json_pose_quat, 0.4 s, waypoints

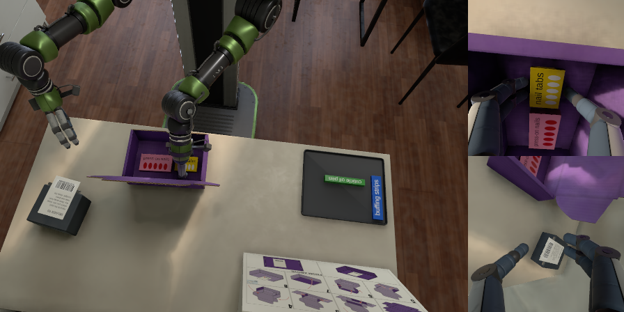R 513 -287 161, 58 40 -71, 59 39 71, 55, tips 0 -36 145, 12 35 147, -12 36 147. L 492 16 20, 0 0 -100, 100 7 0, 56, tips 0 37 145, 12 -36 147, -12 -36 147. Base. Camera 879 193 1034, -39 -3 -92, -12 99 2
{"right": {"position": [0.513, -0.287, 0.161], "rotation": [0.178, 0.435, 0.815, 0.339], "gripper": 0.055, "thumb": [0.000, -0.036, 0.145], "index": [0.012, 0.035, 0.147], "middle": [-0.012, 0.036, 0.147]}, "left": {"position": [0.492, 0.016, 0.020], "rotation": [0.000, -0.683, -0.730, 0.000], "gripper": 0.056, "thumb": [0.000, 0.037, 0.145], "index": [0.012, -0.036, 0.147], "middle": [-0.012, -0.036, 0.147]}, "base": [0.000, 0.000, 0.000]}

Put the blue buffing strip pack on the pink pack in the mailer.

{"right": {"position": [0.513, -0.286, 0.161], "rotation": [0.179, 0.431, 0.816, 0.340], "thumb": [0.000, -0.037, 0.145], "index": [0.012, 0.034, 0.146], "middle": [-0.012, 0.035, 0.147]}, "left": {"position": [0.492, 0.016, 0.031], "gripper": 0.059, "thumb": [0.000, 0.038, 0.145], "index": [0.012, -0.037, 0.147], "middle": [-0.012, -0.037, 0.147]}, "base": [0.000, 0.000, -0.001]}
